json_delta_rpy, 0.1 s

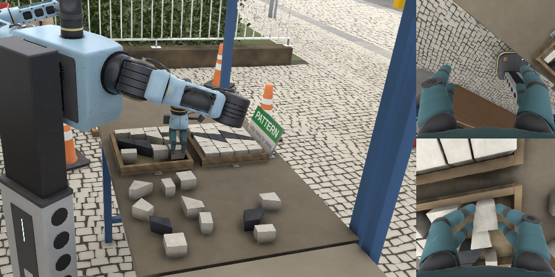R 380 -129 895, -1 0 -100, -70 -71 1, 29, tips 19 -23 129, 19 23 130, -19 29 131, -19 -29 131. L 352 405 1090, 0 0 -100, 0 -100 0, 112, tips 19 66 131, 19 -66 131, -19 -66 131, -19 66 131. Base. Camera -761 -1058 1646, 74 52 -44, 60 -80 7

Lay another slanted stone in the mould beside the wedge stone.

{"right": {"grip": 0.13}}
